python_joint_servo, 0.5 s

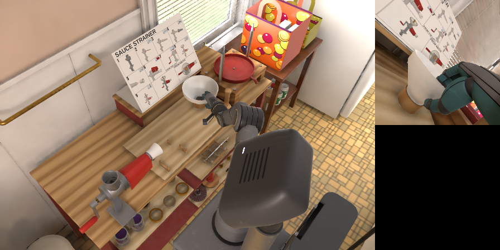R joints 58 57 12 90 -29 -37 7, 525 -412 102, 50 -28 -82, 71 -40 57, 23, tips 13 21 104, 18 57 105, 4 57 105. Torso joints 554. Base. Camera -102 424 1220, 42 -47 -78, -74 -67 1
arm.servo_j([1.017, 0.991, 0.218, 1.571, -0.508, -0.645, 0.117])
arm.gripper.move(0.023)
arm.move_thumb(0.013, 0.021, 0.104)
arm.move_index(0.018, 0.057, 0.105)
arm.move_middle(0.004, 0.057, 0.105)
torso.move(0.554)
base.move(0.000, 0.000, 0.000)

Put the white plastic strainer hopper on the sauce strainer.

arm.gripper.move(0.010)
arm.move_thumb(0.013, 0.028, 0.104)
arm.move_index(0.018, 0.050, 0.105)
arm.move_middle(0.003, 0.049, 0.105)
